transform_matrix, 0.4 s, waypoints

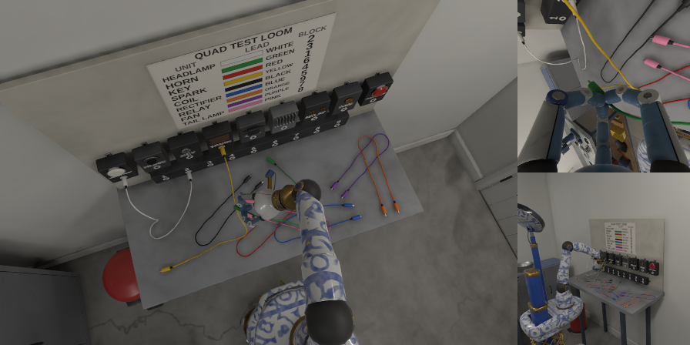R 497 94 162, 20 66 -72, -70 -42 -58, 0, tips 0 -6 130, 8 3 134, -8 3 134. Base. Camera 258 121 1225, 30 -10 -95, -31 -95 0
matrix: 0.683 -0.703 0.197 0.497 -0.621 -0.418 0.663 0.094 -0.383 -0.575 -0.722 0.162; gripper: 0.000; thumb: 0.000 -0.006 0.130; index: 0.008 0.003 0.134; middle: -0.008 0.003 0.134
base: 0.000 0.000 0.000

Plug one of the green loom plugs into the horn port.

matrix: 0.410 -0.849 0.334 0.514 -0.720 -0.076 0.690 0.176 -0.560 -0.523 -0.642 0.180; gripper: 0.014; thumb: 0.000 0.007 0.119; index: -0.017 -0.010 0.108; middle: 0.017 -0.009 0.108
